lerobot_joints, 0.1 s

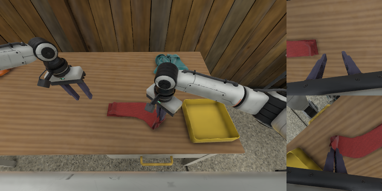R joints 58 24 -75 105 62 -100 120, 390 -80 838, -1 -5 -100, 71 70 -5, 4. L joints 85 54 -101 93 90 -72 41, 483 289 865, 0 -9 -100, -5 99 -9, 54. Torso joints 393. Base. Head 0 55. Camera 142 0 1352, 58 0 -81, 0 -100 0
{"right_j1.pos": 57.8, "right_j2.pos": 24.1, "right_j3.pos": -75.3, "right_j4.pos": 104.8, "right_j5.pos": 61.6, "right_j6.pos": -100.5, "right_j7.pos": 120.3, "right_grip.pos": 3, "left_j1.pos": 85.3, "left_j2.pos": 54.4, "left_j3.pos": -100.7, "left_j4.pos": 93.3, "left_j5.pos": 90.3, "left_j6.pos": -72.2, "left_j7.pos": 41.2, "left_grip.pos": 42, "t1.pos": 393.2, "forward.pos": 0.0, "left.pos": 0.0, "turn_left.pos": 0.0, "pan.pos": 0.0, "tilt.pos": 54.5}

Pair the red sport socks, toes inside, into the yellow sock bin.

{"right_j1.pos": 59.3, "right_j2.pos": 20.5, "right_j3.pos": -75.8, "right_j4.pos": 99.4, "right_j5.pos": 62.9, "right_j6.pos": -101.9, "right_j7.pos": 117.3, "right_grip.pos": 2, "left_j1.pos": 85.3, "left_j2.pos": 54.4, "left_j3.pos": -100.7, "left_j4.pos": 93.3, "left_j5.pos": 90.3, "left_j6.pos": -72.2, "left_j7.pos": 41.2, "left_grip.pos": 42, "t1.pos": 393.2, "forward.pos": 0.0, "left.pos": 0.0, "turn_left.pos": 0.0, "pan.pos": 0.0, "tilt.pos": 54.6}
